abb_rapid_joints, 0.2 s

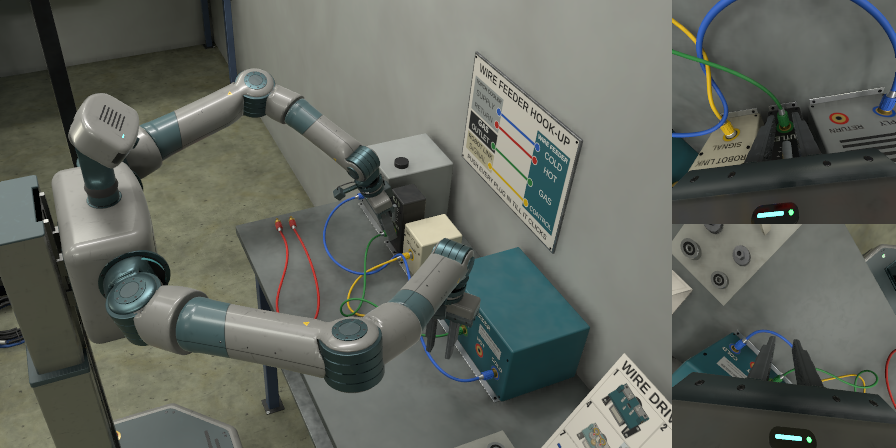R joints 106 49 -109 89 100 -83 -3, 659 -363 139, 0 0 -100, -66 76 0, 32. L joints 100 22 -114 84 -98 62 -115, 762 117 66, 33 0 -94, 2 100 0, 32. Torso joints 666. Base. Camera 51 -1278 1364, 29 72 -63, 93 -37 0
T_ROB_R: MoveAbsJ [106.0,48.6,-109.3,88.5,100.5,-83.0,-3.4], vmax, fine, tool0;
T_ROB_R: g_MoveTo 31.6;
T_ROB_L: MoveAbsJ [99.6,22.3,-113.8,84.3,-97.5,61.6,-115.1], vmax, fine, tool0;
T_ROB_L: g_MoveTo 31.7;
Set_torso [665.9];
Set_base [0.0,0.0,0.0];

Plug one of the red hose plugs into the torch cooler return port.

T_ROB_R: MoveAbsJ [105.9,48.6,-109.3,88.6,100.4,-82.9,-3.4], vmax, fine, tool0;
T_ROB_L: MoveAbsJ [102.0,23.4,-113.3,87.3,-96.6,63.8,-112.8], vmax, fine, tool0;
Set_base [0.2,0.0,0.0];
